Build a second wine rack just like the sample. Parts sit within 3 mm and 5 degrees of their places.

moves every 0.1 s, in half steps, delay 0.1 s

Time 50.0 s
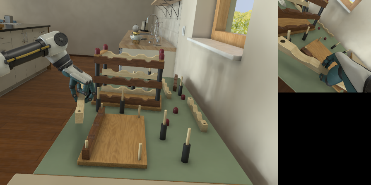C519 R450578452498600498599503516019t515530624i524564625m507565624r490538559l478541552e381541386

B542483472
B545482470
B547481469
B547480469
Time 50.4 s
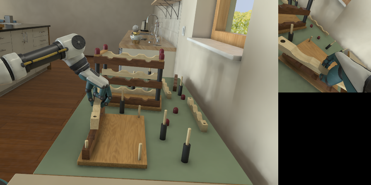C519 R467578446497600498600503509019t515530624i524564625m507565624r490538559l478541552e392541385

R498496501 B546481469
B544482471
B540484473
B535486477
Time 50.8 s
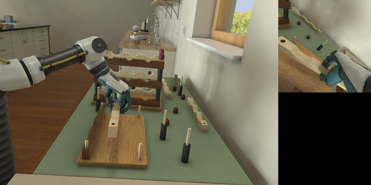C519 R486579436497600499600503499019t515530624i524564625m507565624r490538559l478541552e405541382

B529489481
B521492486
B513495491
hold
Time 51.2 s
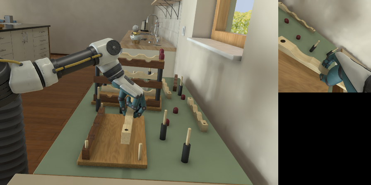C519 R497579429497600499600503494019t515530624i524564625m507565624r490538559l478541552e413541379

hold
hold
hold
hold
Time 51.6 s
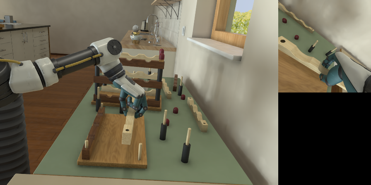C519 R497578428497600499600503493019t515530624i524564625m507565624r490538559l478541552e414541379

hold
hold
hold
R498494504
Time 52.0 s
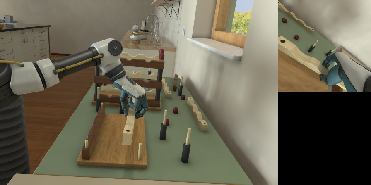C519 R498579428497600499600503493019t515530624i524564625m507565624r490538559l478541552e414542380

R506498518502498499500
R514504536501494497500
R524506556502492496500
R528506567502490496500
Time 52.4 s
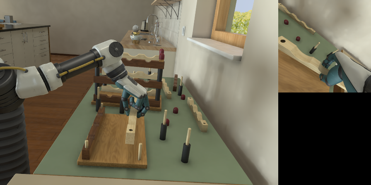C519 R500579432498600499600502495019t515530624i524564625m507565624r490538559l478541552e416546383

R526504564502492496500
R520502553501494497500
R512500532501496497500
R506498518
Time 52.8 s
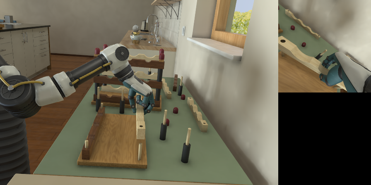C519 R505581444499600501600501500019t515530624i524564625m507565624r490538559l478541552e420556395

R501496506
hold
hold
hold
hold
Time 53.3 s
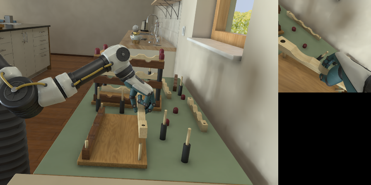C519 R506581445500600501600500501019t515530624i524564625m507565624r490538559l478541552e421557398

R497506502498502501500
R497518502498504501500
R498528504498504501500
R498526501498504501500
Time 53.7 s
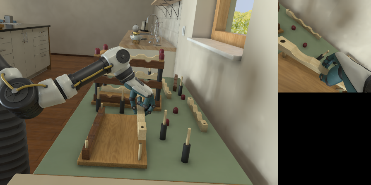C519 R506584445499600500600501499019t515530624i524564625m507565624r490538559l478541552e421558399

R498518501
R497512499
R497508502
R497508502
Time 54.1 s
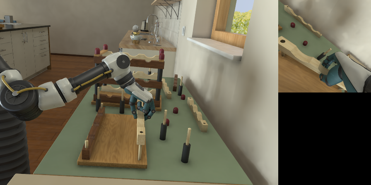C519 R506588445499600499600501498019t515530624i524564625m507565624r490538559l478541552e420560400

R498508501
R498506501
hold
hold
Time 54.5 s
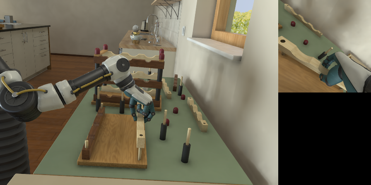C519 R506591445499600499600501498019t515530624i524564625m507565624r490538559l478541552e419561400

hold
R497506499
R497518499501500502500
R496532500
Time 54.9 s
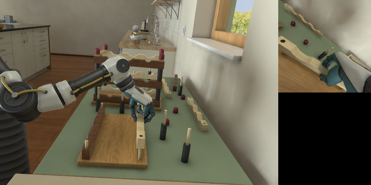C519 R506592445499600499600501498019t515530624i524564625m507565624r490538559l478541552e419562400

R497540502
R497542502
R498538501
R497526499
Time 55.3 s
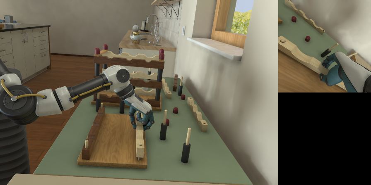C519 R506600445498600500600502498019t515530624i524564625m507565624r490538559l478541552e417564401

R497516499
R497506499
R497502502
hold
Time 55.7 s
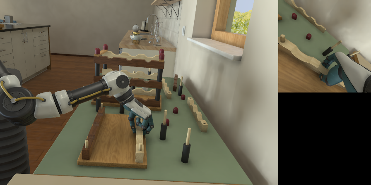C519 R506604445498600500600502498019t515530624i524564625m507565624r490538559l478541552e416566401

hold
R498498501t502511497i499493498m500496498
Rt500504499i500497499m500498499
Rt500499500i500501500m500501500
Rt500497500i500503500m500503500
Rt500495500i500505500m500505500
Rt500491500i500509500m500509501r500501503l500498502
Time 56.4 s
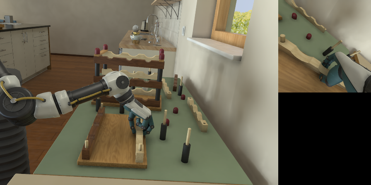C519 R506604445498600500600502498024t515527624i524566625m507567624r490538559l478541552e416566402

Rt500493500i500507500m500505501r500500503l501498503
Rr500502505l500499505
Rr500501504l500500504
Rr500501503
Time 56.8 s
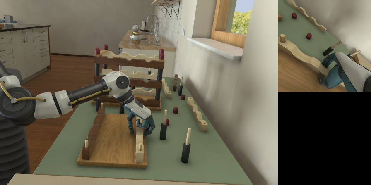C519 R506604445498600500600502498038t514520624i524574625m507573625r490539563l479539557e416566402

R497494499m500501500l500500502
R497490499r500501501
R496482500
R497470502
